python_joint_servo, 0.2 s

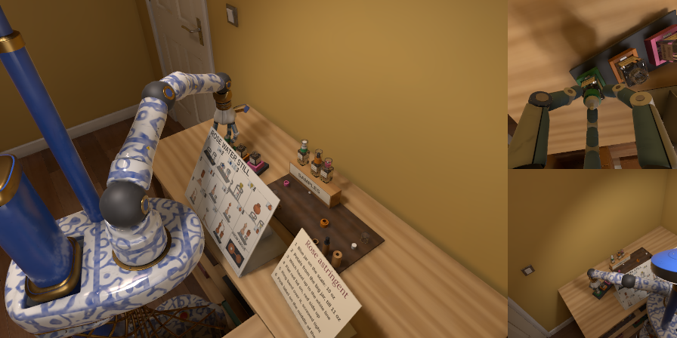R joints -69 67 -34 55 34 66 157, 419 506 98, 0 0 -100, -45 -89 0, 35, tips 0 -25 146, 23 13 147, -22 12 146. Torso joints 571. Base. Camera 217 -645 978, 19 71 -68, 96 -29 -4
arm.servo_j([-1.208, 1.176, -0.588, 0.956, 0.592, 1.151, 2.732])
arm.gripper.move(0.035)
arm.move_thumb(0.000, -0.025, 0.146)
arm.move_index(0.023, 0.013, 0.147)
arm.move_middle(-0.022, 0.012, 0.146)
torso.move(0.571)
base.move(0.000, 0.000, 0.000)

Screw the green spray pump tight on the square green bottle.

arm.servo_j([-1.200, 1.170, -0.569, 0.954, 0.572, 1.150, 2.636])
arm.gripper.move(0.036)
arm.move_thumb(0.000, -0.026, 0.147)
arm.move_middle(-0.023, 0.013, 0.147)
base.move(0.000, 0.000, 0.001)
